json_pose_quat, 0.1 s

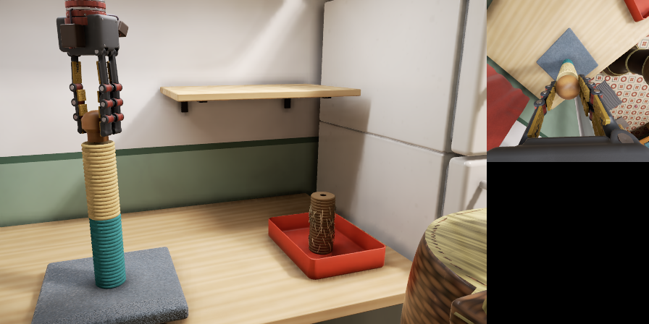R 548 488 344, -1 0 -100, -68 -73 1, 47. Camera -212 513 445, 90 -36 -24, -38 -93 0
{"arm": {"position": [0.548, 0.488, 0.344], "rotation": [0.002, 0.930, -0.367, -0.002], "gripper": 0.047}}

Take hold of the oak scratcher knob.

{"arm": {"rotation": [0.002, 0.814, -0.580, -0.003], "gripper": 0.038}}
